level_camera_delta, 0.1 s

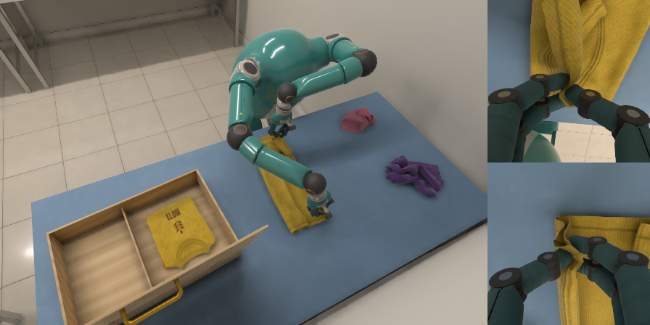R 355 972 472, 37 93 7, -85 37 -37, 0, tips 0 -4 141, 12 7 145, -12 7 145. L 198 913 791, 1 100 1, -88 1 -47, 0, tips 0 5 141, 12 -7 144, -12 -7 145. Base. Camera 1030, 4 82 57, 100 -5 0

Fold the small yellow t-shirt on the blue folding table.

R494506498502500495500t500519488i500483491m500483491 L491515496499494502500t500481488i500517491m500518491 B500500500
